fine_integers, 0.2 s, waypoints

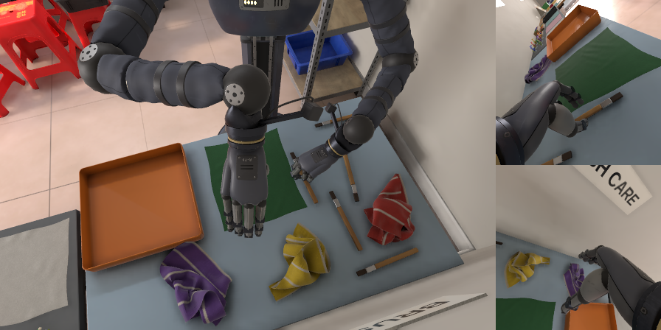R 611 -14 323, 0 0 -100, 100 0 0, 96, tips 15 -12 123, 21 106 124, 4 106 125, -13 107 122, -28 104 102. L 412 135 45, 0 0 -100, -36 93 0, 31, tips 15 -24 124, 24 -70 126, 7 -70 125, -10 -40 66, -22 -39 60. Base. Camera 797 -7 847, -45 -4 -89, -3 100 -3
61059,-1396,32272,-22218,-22206,19,9600,1492,-1201,12307,2112,10563,12425,393,10632,12533,-1256,10666,12163,-2815,10435,10224,41216,13539,4473,5745,-30881,52,3105,1475,-2371,12435,2356,-6992,12566,654,-6960,12500,-989,-4012,6606,-2157,-3887,5966,0,0,0

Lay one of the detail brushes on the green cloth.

61052,-1382,32280,-22221,-22209,22,9600,1492,-1200,12307,2112,10562,12425,393,10631,12533,-1256,10666,12164,-2815,10434,10224,41198,13491,4088,5752,-30879,48,3070,1489,-2345,12429,2359,-6967,12551,656,-6899,12473,-967,-4018,6635,-2117,-3886,5959,0,0,0
